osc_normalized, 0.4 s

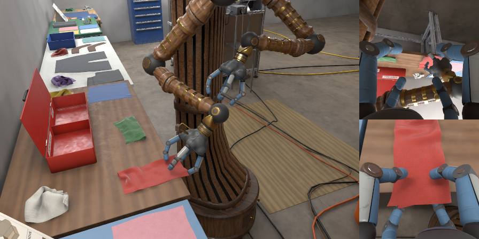R 11 -568 871, -48 -51 -72, -16 85 -49, 70, tips 0 -45 177, 43 0 177, 0 44 177, -45 1 178. L 83 -223 1049, -27 -51 -82, 90 17 -41, 100, tips 0 60 179, 60 0 179, 0 -59 179, -60 0 179. Base. Camera 443 -1317 1599, -41 76 -51, 89 45 -3

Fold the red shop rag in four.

[0.011, 0.015, 0.032, 0.000, 0.000, 0.000, 0.37, 0.000, 0.017, 0.000, -0.016, 0.000, 0.000, -0.003, -0.021, 0.001, 0.024, -0.001, -0.003, 0.000, 0.000, 0.000, 0.000, 0.000, 0.000, -0.02, 0.000, 0.000, 0.000, 0.000, 0.000, 0.000, 0.000, 0.000, 0.000, 0.000, 0.000, 0.000, 0.000, 0.000, 0.000]
